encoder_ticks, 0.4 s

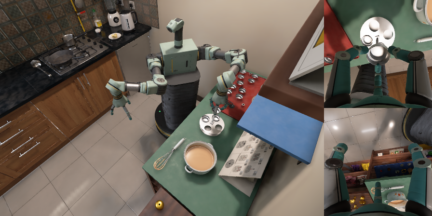R joints 98 -4 74 94 31 134 -52, 427 -485 188, 0 0 -100, 0 100 0, 142, tips 0 -82 147, 71 41 147, -71 41 147. L joints 115 19 -106 70 -102 113 -26, 574 119 218, -1 1 -100, 80 -60 -1, 52, tips 0 35 146, 29 -17 146, -30 -17 146. Torso joints 245. Base. Camera 1181 -296 1069, -63 6 -77, 18 98 -6
3159,1998,2892,3121,2405,3571,1459,142,0,-82,147,71,41,147,-71,41,147,3361,2261,844,2842,885,3330,1753,52,0,35,146,29,-17,146,-30,-17,146,245,0,0,2048

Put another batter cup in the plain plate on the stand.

3160,1998,2892,3122,2404,3571,1458,142,0,-82,147,71,41,147,-71,41,147,3255,2191,849,2776,863,3240,1803,37,0,25,143,17,-10,142,-17,-9,142,245,0,0,2048
